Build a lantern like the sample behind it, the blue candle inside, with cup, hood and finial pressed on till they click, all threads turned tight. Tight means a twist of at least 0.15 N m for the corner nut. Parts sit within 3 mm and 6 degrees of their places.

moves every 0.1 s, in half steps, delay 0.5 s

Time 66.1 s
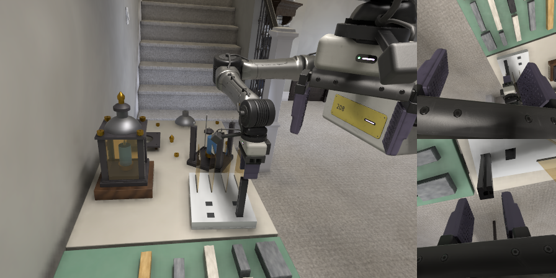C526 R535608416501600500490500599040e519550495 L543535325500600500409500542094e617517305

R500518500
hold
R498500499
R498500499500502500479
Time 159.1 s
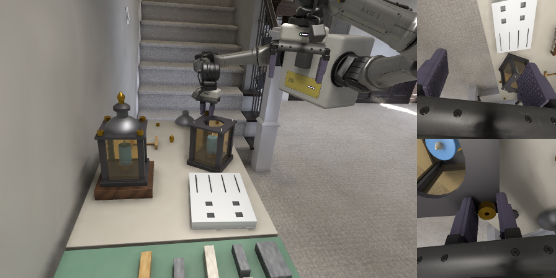C526 R504605527500600500401500512028e498564609 L551535406500600500403500525094e628517399

R500500500500382500500
R500500500500382500500
R500500500500382500500
R500500500500382500500e497484501
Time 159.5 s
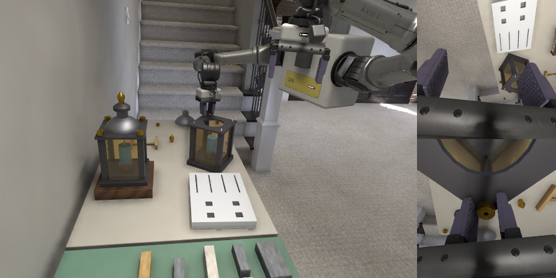C526 R504605527500600500427500432028e498562609 L551535406500600500403500525094e628517399

R499500502500382500500
R499498502500384500500
R500500500500382500488
R501500498500382500500
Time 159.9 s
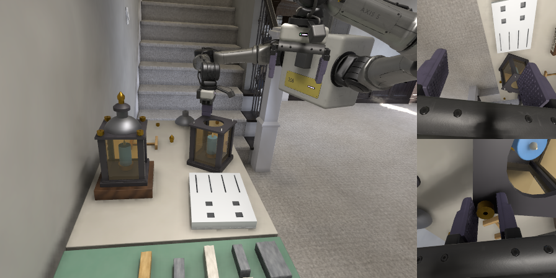C526 R504605527500600500506500400028e497559609 L551535406500600500403500525094e628517399

R500500500500390500500
R500500500500432500500
R500500500500476500500
hold
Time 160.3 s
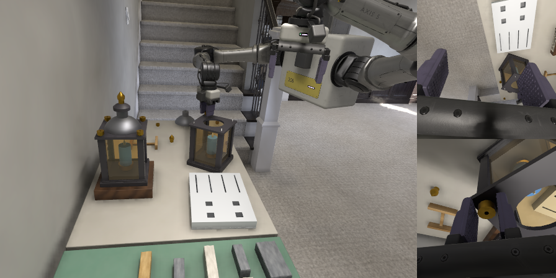C526 R504605528500600500580500441028e497557609 L551535406500600500403500525094e628517399

hold
hold
hold
R500500500500548500500e499496502
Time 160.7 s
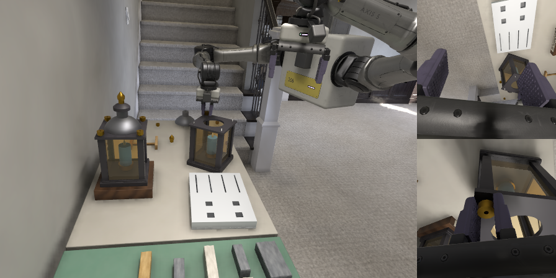C526 R504605527500600500599500489020e497556609 L551535406500600500403500525094e628517399

R500500500500596500500
R500500500500616500500
R500500500500618500500
R500500500500618500500
R500500500500616500500
R501500498500616500500e501506498
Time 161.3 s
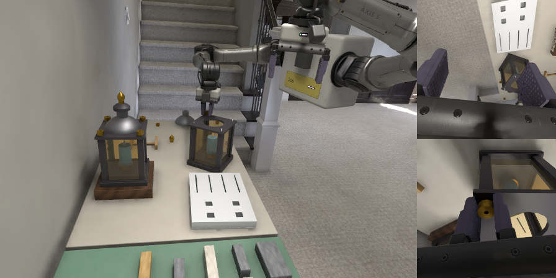C526 R504605527500600500590500456020e497556609 L551535406500600500403500525094e628517399

R501500498500618500500
R501500498500618500500
R501500498500618500500
R501500498500618500500
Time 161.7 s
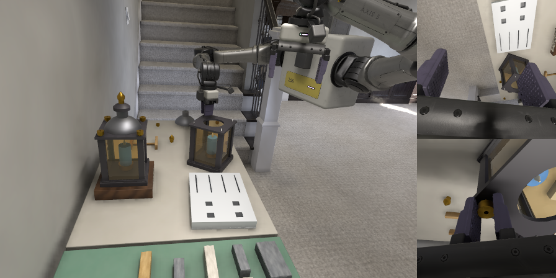C526 R504605528500600500524500403020e497559609 L551535406500600500403500525094e628517399

R501500498500618500500e502508496
R501500498500618500500
R501500498500616500500
R500500496500618500500
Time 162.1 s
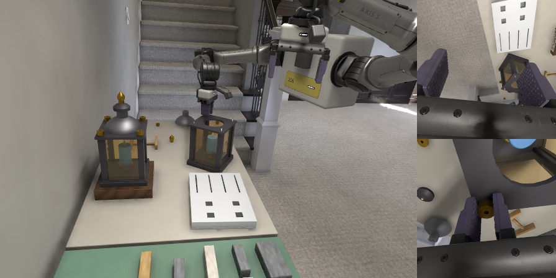C526 R504605528500600500441500420020e498561609 L551535406500600500403500525094e628517399

R499500497500618500500
R499500497500618500500e502510501
R499500497500618500500
R499500497499618502500
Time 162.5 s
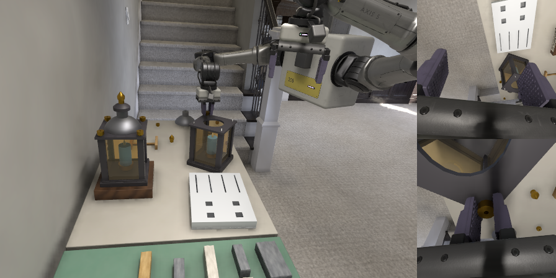C526 R504605528500600500400500494020e498563609 L551535406500600500403500525094e628517399

R499500497499618502500
R499500497498618499500e503512499
R499500497498618499500
R498500499500616500500
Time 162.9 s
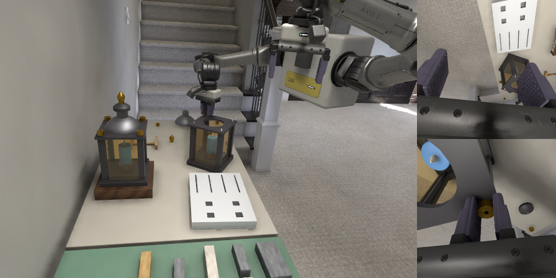C526 R504605528500600500432500573020e499566609 L551535406500600500403500525094e628517399

R498500499500618500500
R498500499500618500500
R498500499500610500510
R498500499500568500508
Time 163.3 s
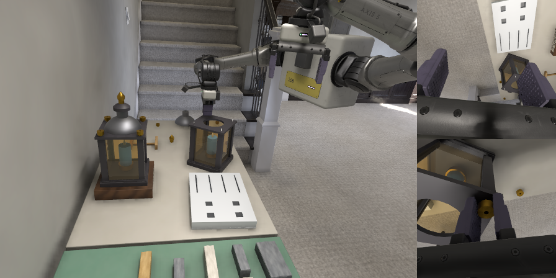C526 R504605528500600500512500599020e499569608 L551535406500600500403500525094e628517399

R498500499500526500500
hold
R500500500500492500500
R502500501500450500500e496484505
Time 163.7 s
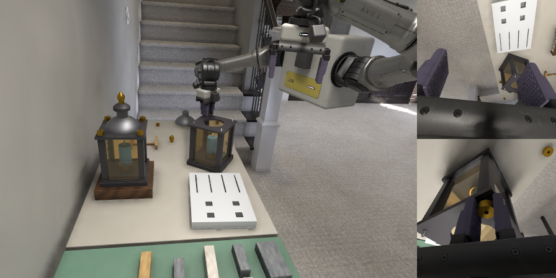C526 R504605527500600500583500556020e501574608 L551535406500600500403500525094e628517399

R500500500500406500500
R499500502500386500500
R500500500500382500500
R502500501500382500500
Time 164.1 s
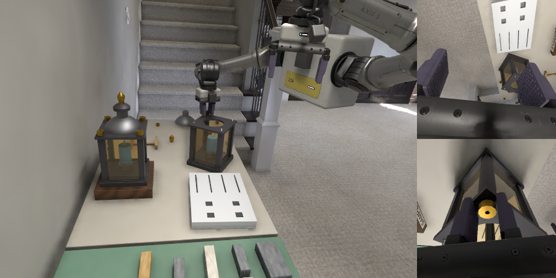C526 R504605527500600500588500548028e501574607 L551535406500600500403500525094e628517399

R500500500500382500500
R500500500500384500500e495478502
R500500500500384500500
R500500500500382500500
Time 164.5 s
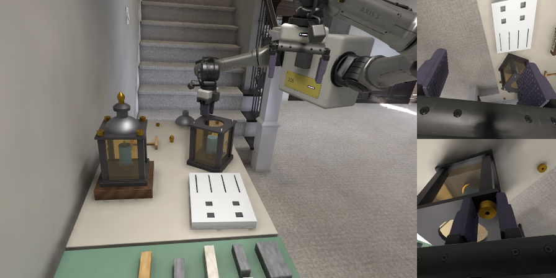C526 R504605527500600500529500596028e500570608 L551535406500600500403500525094e628517399

R500500500500382500500
R500500500500382500500
R500500500500382500500
R500500500500384500500e496482500
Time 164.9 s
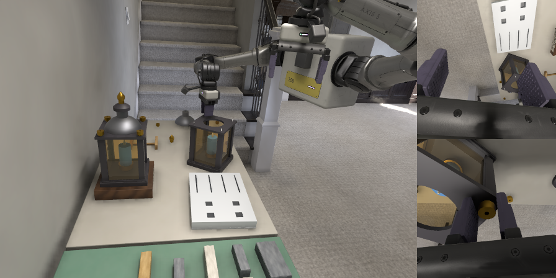C526 R504605527500600500446500584028e499567609 L551535406500600500403500525094e628517399

R500500500500384500500
R500498500500382500500
R500500500500382500500
R500500500499382502500
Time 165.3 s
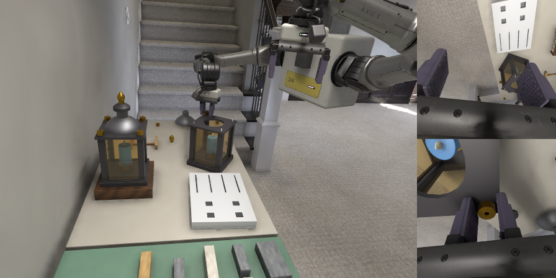C526 R504605527500600500401500512028e498564609 L551535406500600500403500525094e628517399

R500500500499382502500e498486499
R500500500500382500500
R498500499500384500500
R500500500500384500500
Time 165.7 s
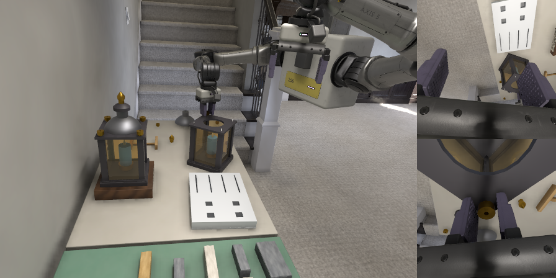C526 R504605527500600500427500431028e498561609 L551535406500600500403500525094e628517399

R500500500500382500500
R500500500500382500500e497482501
R500500500500382500488
R500498500500382500500
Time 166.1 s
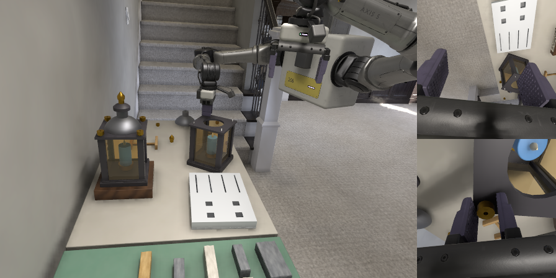C526 R504605527500600500506500400028e497559609 L551535406500600500403500525094e628517399

R500500500500392500500
R500500500500432500500
R500500500500474500500
hold
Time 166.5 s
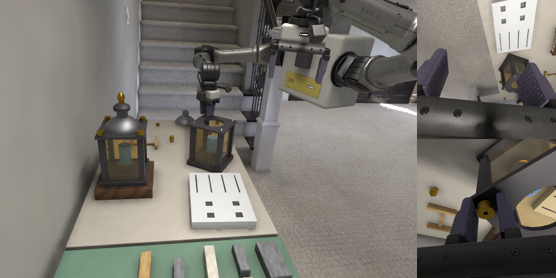C526 R504605527500600500581500441028e497556609 L551535406500600500403500525094e628517399

hold
hold
hold
R500500500500550500500
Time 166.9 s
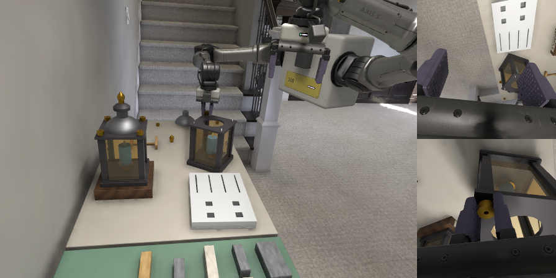C526 R504605527500600500599500489020e497555609 L551535406500600500403500525094e628517399

R500500500500598500500
R500500500500616500500e501506498
R500500500500616500500
R500500500500618500500
R500500500500618500500
R501500498500618500500
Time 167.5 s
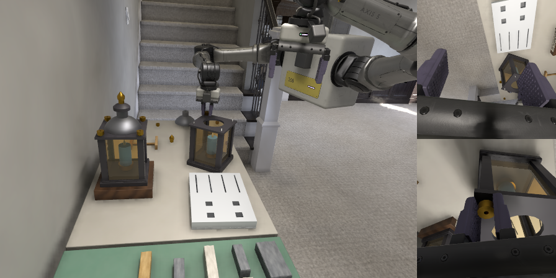C526 R504605527500600500594500465020e497557609 L551535406500600500403500525094e628517399

R501500498500618500500e501506498
R501500498500618500500
R501500498500618500500
R501500498500616500500
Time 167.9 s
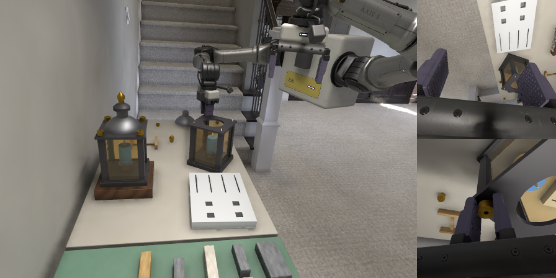C526 R504605528500600500534500406020e497559609 L551535406500600500403500525094e628517399

R501500498500618500500
R501500498500618500500e501508498
R502500496500618500500
R500500496500618500500
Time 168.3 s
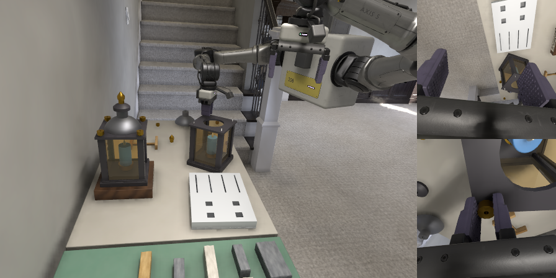C526 R504605528500600500449500414020e498561609 L551535406500600500403500525094e628517399

R499500497498618499500
R499500497498618499500
R499500497500618500500e503510499
R499500497500616500500
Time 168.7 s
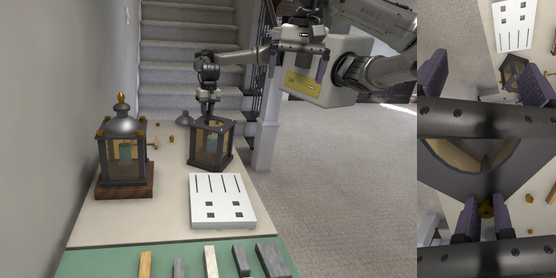C526 R504605528500600500401500484020e498563609 L551535406500600500403500525094e628517399

R499500497500616500500
R499500497500618500500
R499500497499618502500
R498500499499618502500e503512499
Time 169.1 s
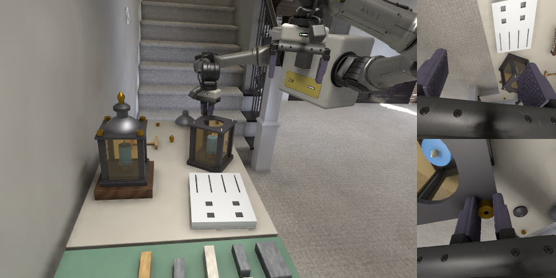C526 R504605528500600500425500566020e499566609 L551535406500600500403500525094e628517399

R498500499500618500500
R498500499500618500500
R498500499500610500510
R498500499500570500508
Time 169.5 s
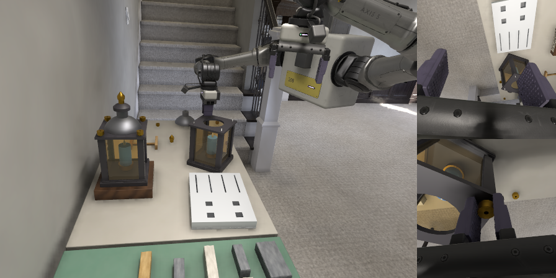C526 R504605528500600500502500600020e500570608 L551535406500600500403500525094e628517399

hold
hold
R500500500500500500500
hold
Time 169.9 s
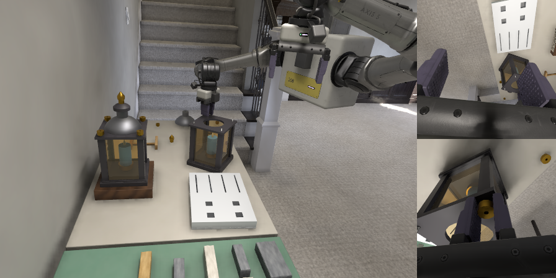C526 R504605527500600500577500563020e501574608 L551535406500600500403500525094e628517399

R500500500500492500500
R500500500500454500500
R500500500500414500500e494480504
R500500500500394500500
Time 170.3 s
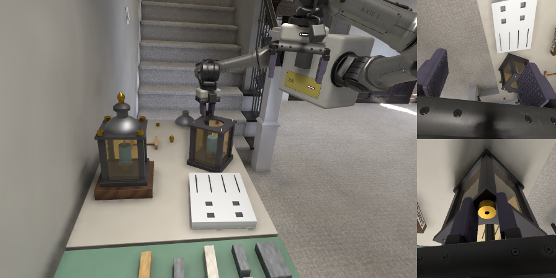C526 R504605527500600500589500546028e501574607 L551535406500600500403500525094e628517399

R500500500500388500500
R500500500500388500500
R500500500500388500500
R500500500500390500500
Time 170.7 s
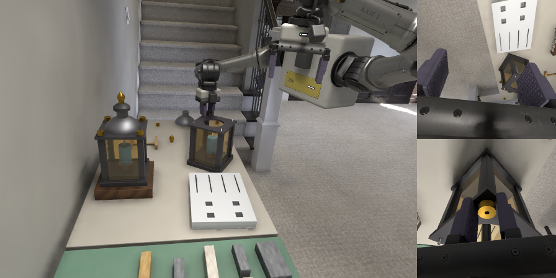C526 R504605527500600500576500565028e500572608 L551535406500600500403500525094e628517399

R500500500500390500500e496482505
R500500500500390500500
R500498500500388500500
R500500500500388500500
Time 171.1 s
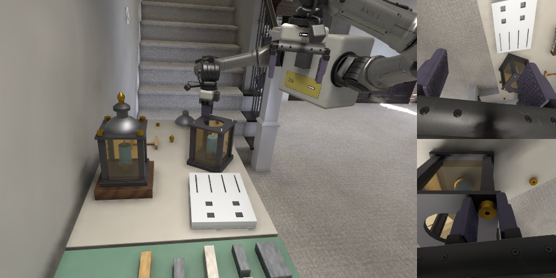C526 R504605527500600500504500600028e499569608 L551535406500600500403500525094e628517399

R500500500500390500500
R500500500500390500500e496482498
R500500500500390500500
R500500500500388500500
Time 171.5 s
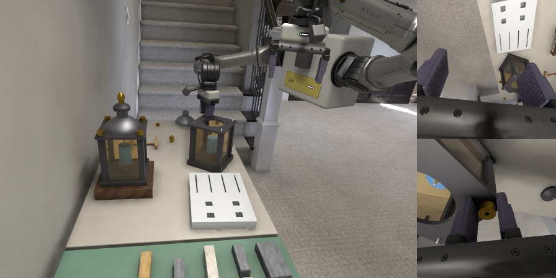C526 R504605527500600500429500571028e499566609 L551535406500600500403500525094e628517399

R500500500500388500500
R500500500500390500500
R500500500499390502500
R500500500499390502500e497484501
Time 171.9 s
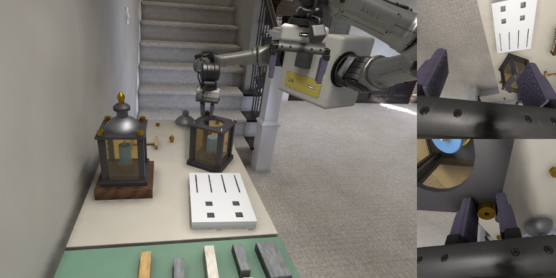C526 R504605527500600500400500496028e498563609 L551535406500600500403500525094e628517399

R500500500500390500500
R499498502502390501500
R500500500500388500500
R500500500500388500500
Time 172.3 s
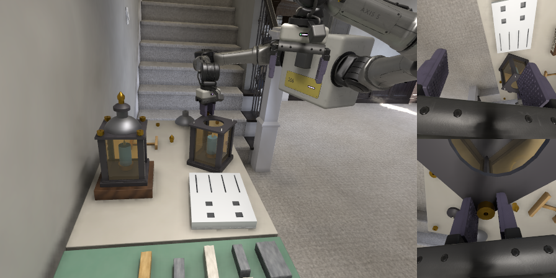C526 R504605527500600500435500424028e498561609 L551535406500600500403500525094e628517399

R500500500500390500488
R500500500500390500500e498488499
R500500500500396500500
R500498500500434500500
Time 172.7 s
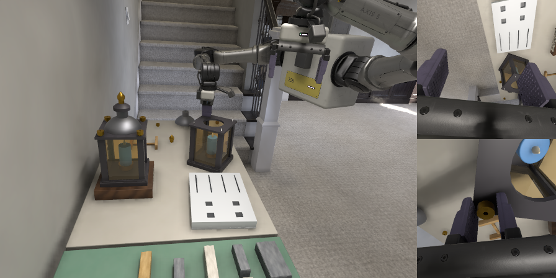C526 R504605527500600500512500401028e497558609 L551535406500600500403500525094e628517399

R500500500500476500500
hold
hold
R500500500500500500495
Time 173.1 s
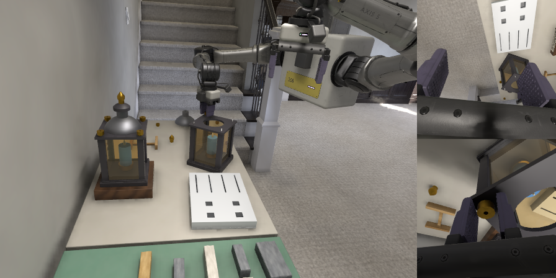C526 R504605527500600500581500441028e497556609 L551535406500600500403500525094e628517399

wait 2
R500500500500548500490
R500502500500596500500
R500502500500616500500e501506498
R500500500500616500500
R501502498500616500500
